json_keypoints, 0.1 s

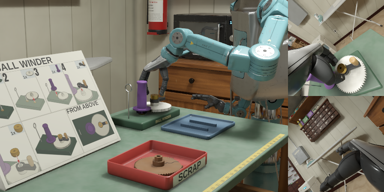R 220 -386 745, 89 46 5, 42 -86 29, 96, tips 15 -12 123, 21 106 124, 4 106 125. L 505 278 946, 0 1 -100, -89 46 0, 39, tips 14 -21 124, 17 -77 125, 4 -72 124. Base. Camera 612 1784 1270, -4 -97 -22, -100 5 0
{"right": {"points": [113.5, -441.1, 738.3, 195.5, -336.5, 728.0, 244.7, -436.1, 761.3], "thumb": [15.0, -12.0, 123.1], "index": [21.2, 105.6, 124.3], "middle": [4.0, 106.3, 125.3]}, "left": {"points": [504.6, 277.0, 1065.7, 478.6, 291.2, 945.8, 530.8, 264.3, 945.6], "thumb": [13.9, -20.7, 123.8], "index": [17.2, -77.4, 124.7], "middle": [4.1, -71.6, 123.7]}, "base": [0.0, 0.0, 0.000]}

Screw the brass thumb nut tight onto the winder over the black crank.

{"right": {"points": [113.8, -440.8, 738.5, 195.7, -336.2, 728.2, 245.0, -435.8, 761.6]}, "left": {"points": [505.7, 281.7, 1090.7, 463.6, 299.6, 970.7, 545.7, 259.1, 970.7], "thumb": [14.9, -3.7, 123.8], "index": [19.2, -93.4, 124.7], "middle": [4.1, -92.6, 124.7]}, "base": [-0.1, 0.1, 0.001]}
